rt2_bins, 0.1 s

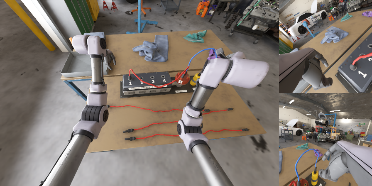R 579 -375 385, 60 -1 -80, 39 -87 31, 15, tips 15 25 125, 22 68 126, 5 43 74, -11 40 66, -27 38 59. L 709 185 257, -9 -15 -99, -98 18 7, 21, tips 15 -22 124, 23 -71 125, 5 -44 74, -11 -40 66, -27 -38 59. Base. Head 0 59. Camera 229 1 697, 52 0 -86, 0 -100 0

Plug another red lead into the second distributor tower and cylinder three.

0 128 128 128 128 128 128 214 128 128 128 128 128 128 128 128 128 128 128 128 128 128 128 128 128 128 128 128 128 200 128 128 128 128 128 128 128 128 128 128 128 128 128 128 128 123 115 132 128 128
